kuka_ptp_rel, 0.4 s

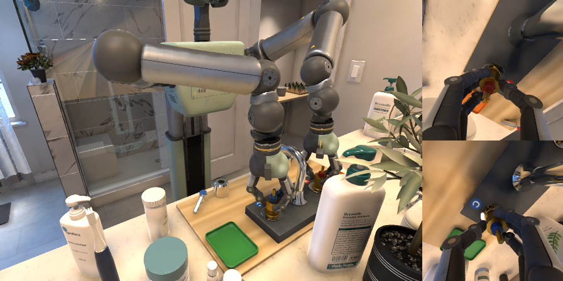R joints 104 28 -105 100 -72 6 119, 554 -97 84, 9 10 -99, 72 68 14, 28, tips 0 -18 144, 23 10 144, 0 28 147, -23 11 144. L joints 122 14 -131 102 -56 17 -158, 553 108 84, 10 8 -99, -87 -47 -13, 29, tips 0 19 145, 23 -12 144, 0 -27 147, -23 -10 144. Torso joints 756. Base. Camera 863 -468 467, -77 48 -41, 53 85 -1

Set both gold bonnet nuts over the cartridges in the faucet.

R: PTP_REL {A1 0.61, A2 -0.26, A3 -0.55, A4 -0.10, A5 0.29, A6 0.46, A7 0.03}
R: GRIP(14.5)
R: SET_thumb({thumb_x 0.0, thumb_y -15.9, thumb_z 8.5})
R: SET_middle({middle_x 0.0, middle_y 23.3, middle_z 11.3})
R: SET_ring({ring_x 0.0, ring_y 5.2, ring_z 2.5})
L: PTP_REL {A1 0.03, A2 0.20, A3 0.00, A4 0.03, A5 0.12, A6 -0.19, A7 0.17}
L: GRIP(14.4)
L: SET_thumb({thumb_x 0.0, thumb_y 16.7, thumb_z 7.7})
L: SET_index({index_x 0.0, index_y -4.3, index_z 2.6})
L: SET_middle({middle_x 0.0, middle_y -21.1, middle_z 9.4})
